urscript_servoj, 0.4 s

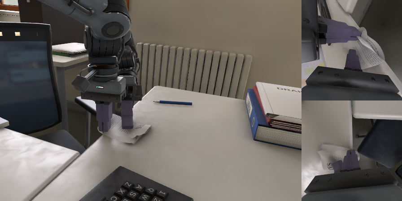R joints 39 16 -73 68 -65 -44 33, 414 -73 19, 2 0 -100, -100 -3 -2, 2. L joints 24 16 -61 59 -25 3 107, 464 -43 17, 28 -75 -59, -20 56 -81, 0. Torso joints 529. Base. Camera 599 -557 291, -14 92 -36, 98 18 7
servoj([0.6821, 0.2821, -1.2717, 1.1949, -1.1340, -0.7694, 0.5700]) # right
rq_move(250) # right
servoj([0.4255, 0.2809, -1.0666, 1.0328, -0.4407, 0.0472, 1.8650]) # left
rq_move(255) # left
set_torso([0.529])
set_base([0.000, 0.000, 0.0000])

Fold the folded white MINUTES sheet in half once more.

servoj([0.6587, 0.2994, -1.2747, 1.2437, -1.1473, -0.7921, 0.6035]) # right
rq_move(141) # right
servoj([0.4252, 0.2789, -1.0676, 1.0301, -0.4401, 0.0444, 1.8656]) # left
set_base([0.000, 0.000, -0.0005])
